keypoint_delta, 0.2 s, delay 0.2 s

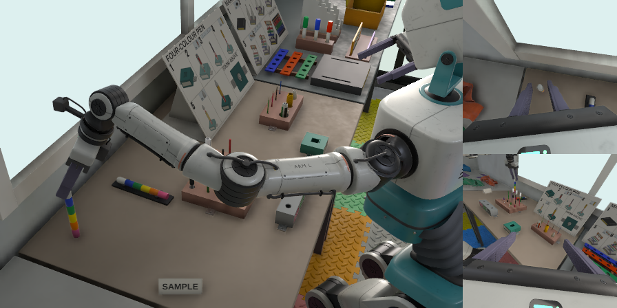R 472 746 1446, -90 40 -20, -26 -10 96, 128. L -346 767 863, -47 88 2, 4 0 100, 40. Base. Camera 930, 2 61 79, 100 -4 0

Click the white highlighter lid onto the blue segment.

L533456499500500499501500499 B500500500
